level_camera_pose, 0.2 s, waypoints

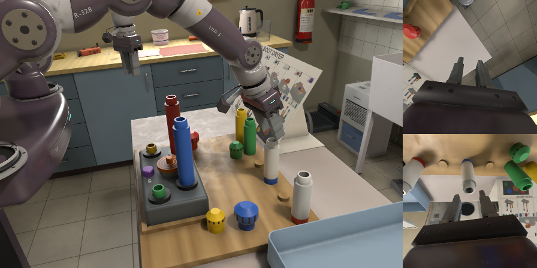R 154 359 695, 34 93 17, -44 0 90, 43. L -263 286 1060, 0 100 0, -79 0 61, 30. Base. Camera 538, -3 46 89, 100 7 0
R538590424534593517456500590043 L434571515500600500421500561030 B500500500

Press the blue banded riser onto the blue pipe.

hold
